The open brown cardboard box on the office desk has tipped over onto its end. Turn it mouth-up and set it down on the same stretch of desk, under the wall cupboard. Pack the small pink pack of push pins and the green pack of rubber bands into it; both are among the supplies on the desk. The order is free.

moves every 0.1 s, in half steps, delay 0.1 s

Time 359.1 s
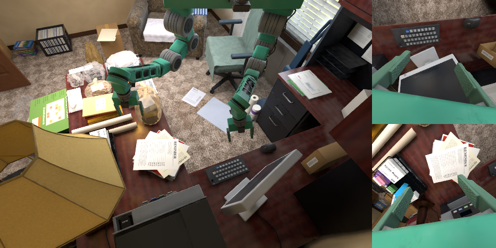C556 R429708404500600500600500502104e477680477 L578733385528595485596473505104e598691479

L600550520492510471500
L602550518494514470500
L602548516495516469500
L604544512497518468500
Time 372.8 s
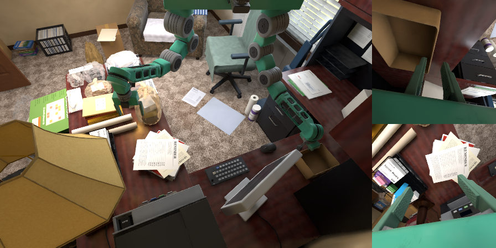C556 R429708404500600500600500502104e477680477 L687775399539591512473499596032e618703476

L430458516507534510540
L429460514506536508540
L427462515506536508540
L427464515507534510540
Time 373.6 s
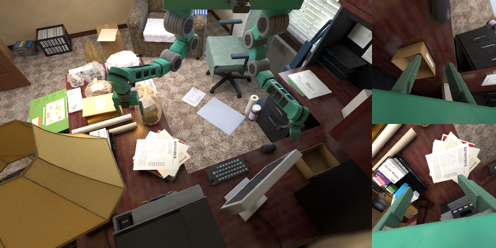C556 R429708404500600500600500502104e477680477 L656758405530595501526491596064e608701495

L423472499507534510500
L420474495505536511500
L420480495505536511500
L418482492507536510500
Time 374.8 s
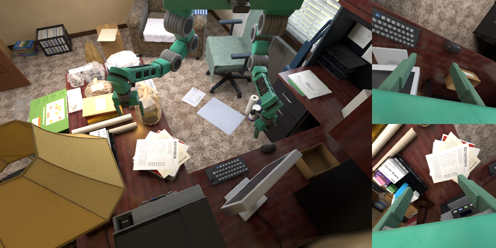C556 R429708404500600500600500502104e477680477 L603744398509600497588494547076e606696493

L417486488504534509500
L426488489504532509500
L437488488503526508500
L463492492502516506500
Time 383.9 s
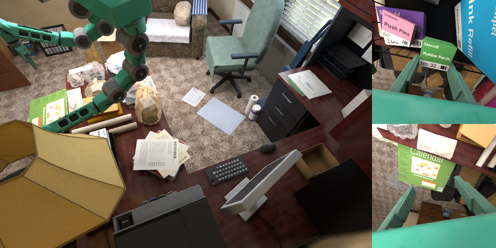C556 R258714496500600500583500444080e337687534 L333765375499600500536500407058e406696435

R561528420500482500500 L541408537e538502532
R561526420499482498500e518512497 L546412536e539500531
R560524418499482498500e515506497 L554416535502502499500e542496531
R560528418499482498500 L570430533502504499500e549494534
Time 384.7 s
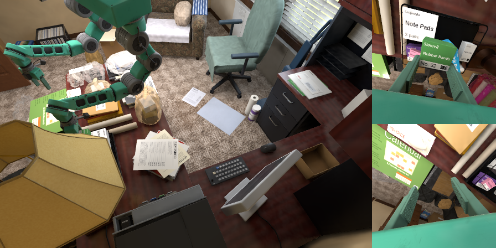C556 R285726461500600501595500469074e342692530 L363737388499600500531500405058e428698452

R558524417497482500500 L607498512500510497500
R560526418498482501500 L610502513502510499500
R561526420500482500500 L610502513502510499500
R560526418499482498500 L609504508502512499500
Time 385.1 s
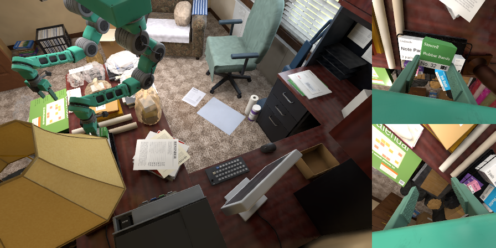C556 R298732443500600501598500482074e341695523 L386737391499600500524500403058e440699465

R560526418497482500500 L608508504500514497500
R558526419498482501500e500500456 L605514492499516498500
R560524418498480501500e502492452 L604522480500520500500e495510531
R560526418499480498500 L593526473502522499500
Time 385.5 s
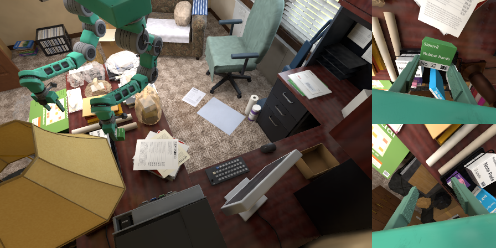C556 R311737426500600501600501497074e341695513 L409740389499600500511500401058e442700475

R558530419499482498500 L575524474500520497500
R554540424497484500500 L547516479499514498500
R550550430497484500500 L520508490
R545564436498486501500 L506502498
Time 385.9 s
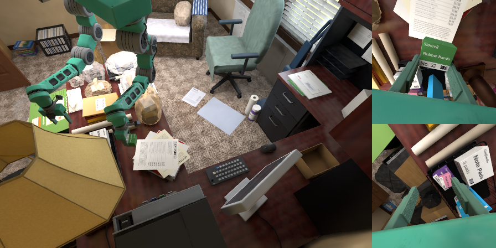C556 R324746409500600501600500510074e342694501 L420743385500600500501500400058e440702475

R540574442498488501500
R534576454499490498500
R525564463497492500500
R514544475497494500500
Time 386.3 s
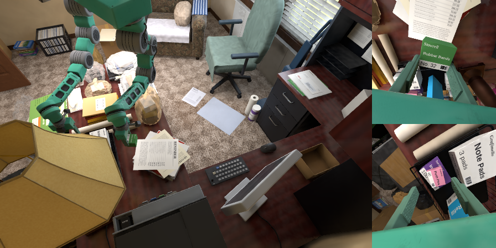C556 R332761399500600501598500518074e344693492 L420743385500600500501500400058e440702475

R507520490
R499504498
hold
hold
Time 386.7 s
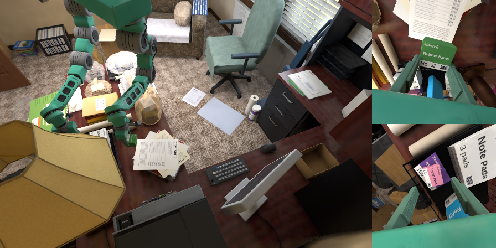C556 R333764397500600500598500519074e344693491 L420743385500600500501500400058e440702475

R497524500
R496546501500498500500
R497550502
R497540500
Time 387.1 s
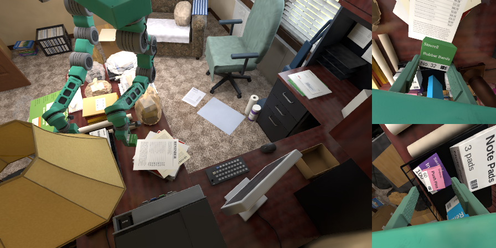C556 R332771397500600500598500520074e344694490 L420743385500600500501500400058e440702475

R499536498
R499530498
R500528500
R500526500
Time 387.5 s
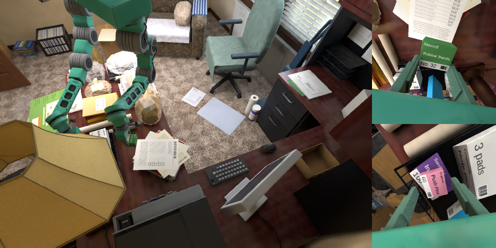C556 R332778397500600500598500520074e343694489 L420743385500600500501500400058e440702475

R500518500
hold
R500500500
hold
hold
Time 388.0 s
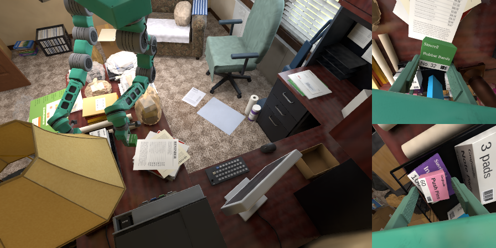C556 R332781397500600500598500520074e343695488 L420743385500600500501500400058e440702475

hold
R500500500500500500460
R500500500500500500460
R500500500500500500460
hold
R500500500500500500460
R500500500500500500460
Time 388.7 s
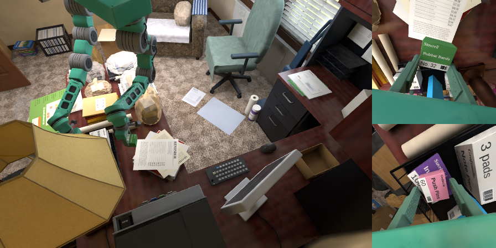C556 R332781397500600500598500520057e343695488 L420743385500600500501500400058e440702475

R500500500500500500460
R500500500500500500460
R500500500500500500490
R500500500500500500490
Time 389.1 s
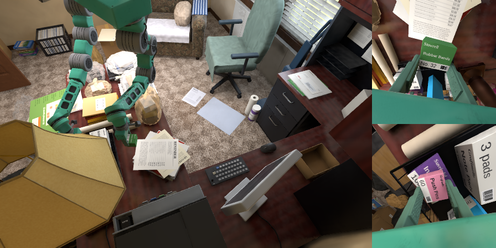C556 R332781397500600500598500520048e343695488 L420743385500600500501500400058e440702475

R500486500500500500490
R500460500
R500434500
R500416500
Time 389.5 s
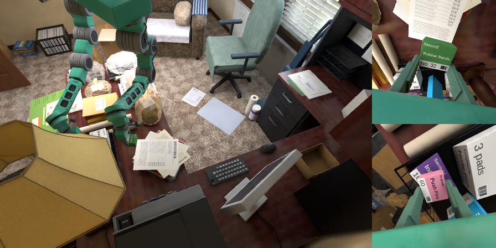C556 R332773397500600499598500520048e344695490 L420743385500600500501500400058e440702475

R495408511500502500500
R487408526500506500500
R477424551503512500500
R467444570503516500500
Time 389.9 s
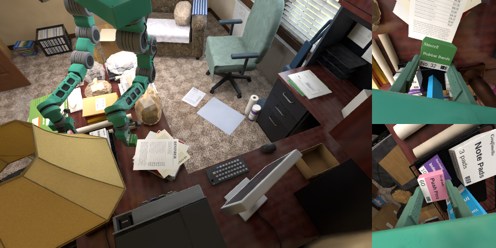C556 R329754403500600499599500515048e344695497 L420743385500600500501500400058e440702475

R462462584503520500500
R458474589502522499500
R456478590502522499500 L500500500499500498500
R456480590503522500500
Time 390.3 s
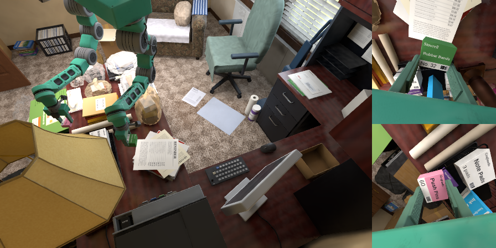C556 R319746424500600499600500498048e343700513 L420743385500600500501500400058e440702475

R456478590503522500500
R457478592503522500500
R459480591503520500500e511496563 Le500502500
R457480592503522500500e514492561 Le500504500
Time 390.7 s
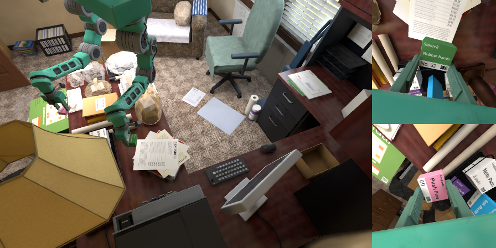C556 R310741443500600499598500482048e345701527 L420743385500600500501500400058e440702475

R456480590502522499500
R456480590502522499500
R456478590501522502500
R458480589501520502500
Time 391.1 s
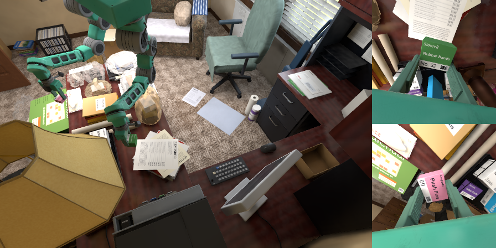C556 R302737460500600499595500468048e349700539 L420743385500600500501500400058e440703475

R462482581503518500500
R467484570503518500500
R476488549502512499500
hold
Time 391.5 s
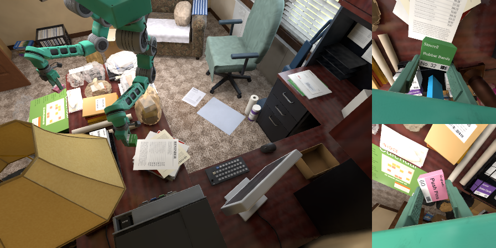C556 R295733475500600499590500457048e353698544 L420743385500600500501500400058e440703475

R498500504501502502500
hold
R500502500500500500500
B499502501
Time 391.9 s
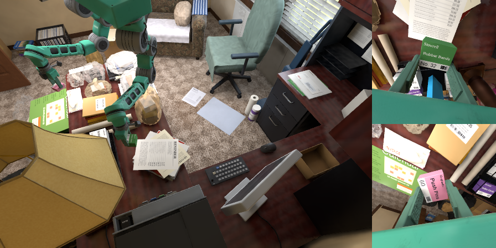C556 R295733475499600500590500457048e354698545 L420743385500600500501500400058e440703475

B497505503
B495510505
R501500502 B492515508
B489521511
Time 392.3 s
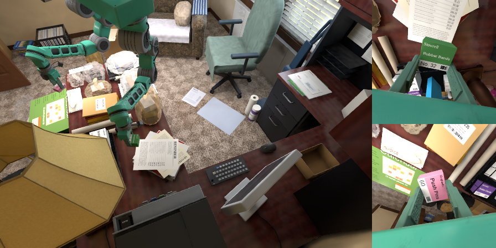C556 R300733473500600500591500458048e357698543 L426743384500600500502500400058e445703474

B486526513
B484530515
B482535518
B479539521
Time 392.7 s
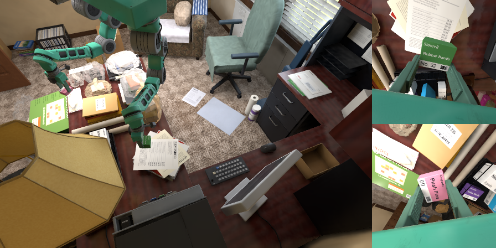C556 R315733465499600500593500462048e370698537 L445743382500600500507500400058e460703473

B476543523
B474547524
B473550526
B471553528
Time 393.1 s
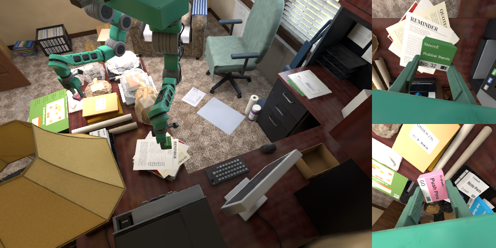C556 R341733454500600500595500469048e390698530 L477743381500600500514500401058e484703473

B469556529
R503500500 B468558530
B467560532
B466561532
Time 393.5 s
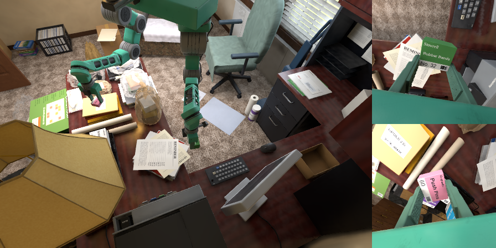C556 R374733442500600500598500478048e415698523 L516743383500600500524500403058e515703475

B465563533
B465563533
B466563533
B466562533
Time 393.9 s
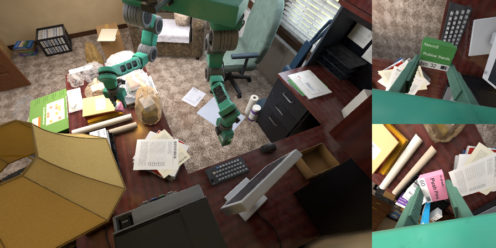C556 R416733433500600500599500490048e444698518 L564743390500600500535500406058e548703480

B465562533
B466561532
B467560531
B468558530
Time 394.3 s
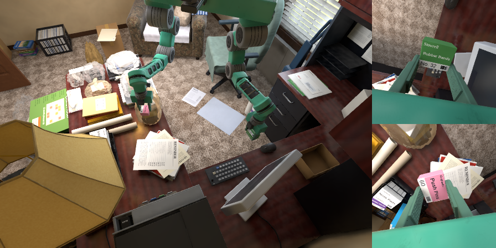C556 R448733429500600500600500498048e472698516 L600743399500600500543500410058e580703489

B469556529
B470552528
B470547526
B470542524
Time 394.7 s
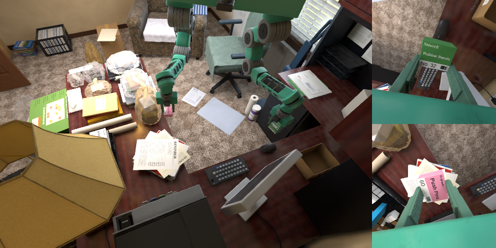C556 R481733428500600500600500507048e497698518 L634743412500600500550500414058e606703500

B472539523
B475536520
B479534518
B482530516
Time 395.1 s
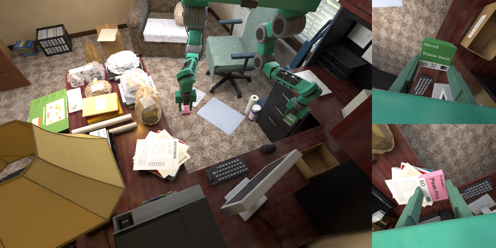C556 R504733432500600500599500513048e514698521 L658743425500600500556500417058e624703511

B485524513
B489519510
B494511508
B498504506
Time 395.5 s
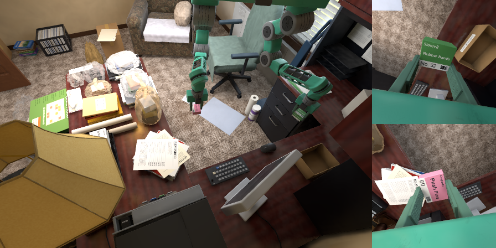C556 R516733433500600500599500517048e523698523 L670743432500600500558500419058e633703516

hold
hold
hold
hold
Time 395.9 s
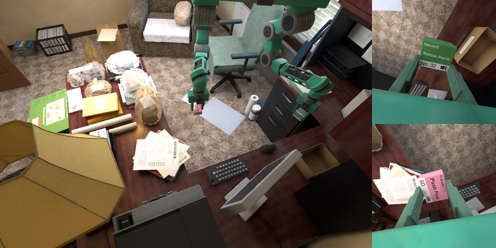C556 R516733433500600500599500517048e523698523 L670743432500600500559500419058e633703516

L516512481500504500500
L535528463500506500500
L549538445500508500500
L556544438499510498500
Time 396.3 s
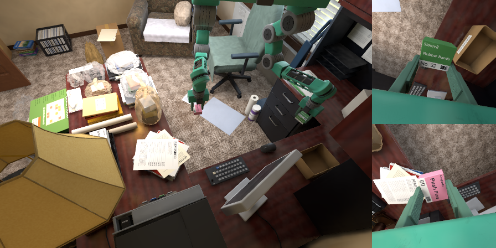C556 R516733433500600499599500517048e523698523 L676749425500600501556501417058e637705508

L562548431499512498500
L562550431499512498500
L563548430497512500500
L564548432497512500500
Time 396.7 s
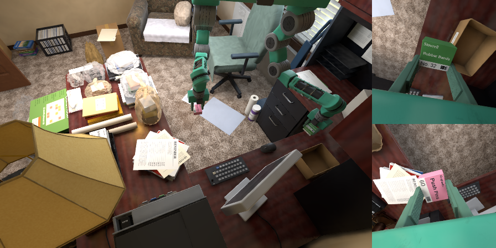C556 R516733433500600499599500517048e523698523 L689759410499600501548501412058e645708492

L564548432499512498500
L562548431499512498500
L562548431498510497500
L563544433498506497500
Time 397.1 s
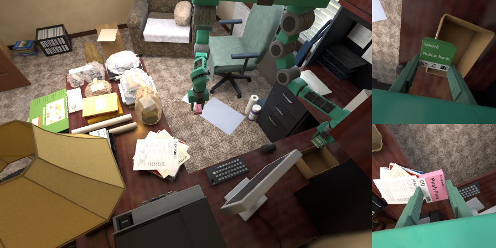C556 R516733433500600499599500517048e523698523 L703770396499600501540501409058e655705477

L553538443499504498500
L541528454497504500500
L523516474
hold
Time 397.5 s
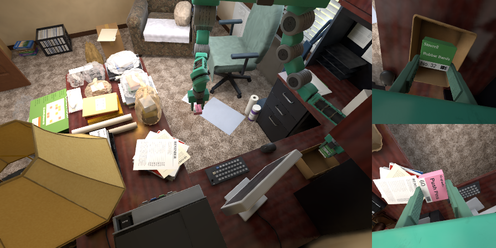C556 R516733433500600499599500517048e523698523 L712776386499600500538500407058e662701466

hold
hold
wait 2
L499500498
hold
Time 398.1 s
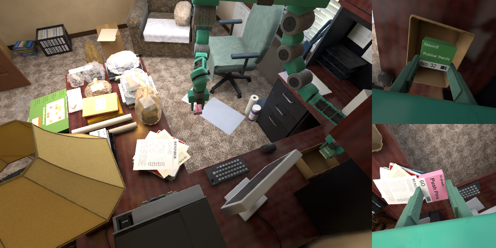C556 R516733433500600500599500517048e523698523 L712777386500600500538500407058e662701466

hold
hold
L500524500
L497550500
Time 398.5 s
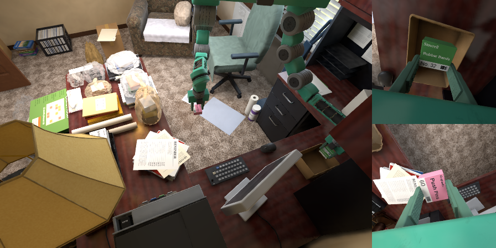C556 R516733433500600500599500517048e523698523 L712778386500600500538500407058e663701465

L496574501502502499500
L497580500
L498576501
L500560500
